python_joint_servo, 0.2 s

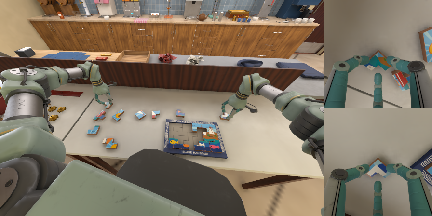R joints 84 23 -98 49 -116 94 66, 648 -236 45, 0 0 -100, -39 92 0, 42, tips 0 -29 146, 25 15 147, -25 14 146. L joints 93 63 -116 63 -101 82 -128, 495 572 44, 0 0 -100, -21 -98 0, 43, tips 0 29 147, 26 -15 147, -25 -14 146. Torso joints 355. Base. Head 19 48. Camera 101 27 588, 63 21 -75, 32 -95 0
right.servo_j([1.465, 0.403, -1.709, 0.863, -2.020, 1.635, 1.144])
right.gripper.move(0.042)
right.move_thumb(0.000, -0.029, 0.146)
right.move_index(0.025, 0.015, 0.147)
right.move_middle(-0.025, 0.014, 0.146)
left.servo_j([1.620, 1.103, -2.030, 1.104, -1.765, 1.432, -2.241])
left.gripper.move(0.043)
left.move_thumb(0.000, 0.029, 0.147)
left.move_index(0.026, -0.015, 0.147)
left.move_middle(-0.025, -0.014, 0.146)
torso.move(0.355)
base.move(0.000, 0.000, 0.000)
head.move(0.328, 0.839)

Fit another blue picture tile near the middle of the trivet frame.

left.servo_j([1.621, 1.104, -2.030, 1.112, -1.768, 1.431, -2.232])
left.move_index(0.026, -0.014, 0.147)
